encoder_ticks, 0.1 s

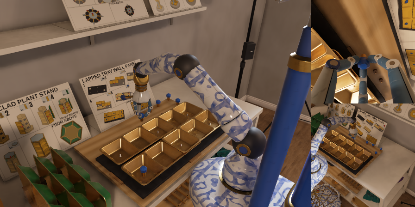R joints -6 47 -17 71 14 63 48, 635 -31 98, 1 1 -100, 51 -86 0, 24, tips 0 -18 146, 18 10 146, -18 11 146. Torso joints 520. Base. Camera -183 722 810, 60 -63 -50, -72 -69 1
1976,2587,1856,2857,2211,2763,2593,24,0,-18,146,18,10,146,-18,11,146,520,0,0,2048

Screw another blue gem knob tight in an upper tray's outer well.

1971,2554,1866,2851,2192,2799,2549,9,0,-6,140,1,1,137,-2,1,137,520,0,0,2048
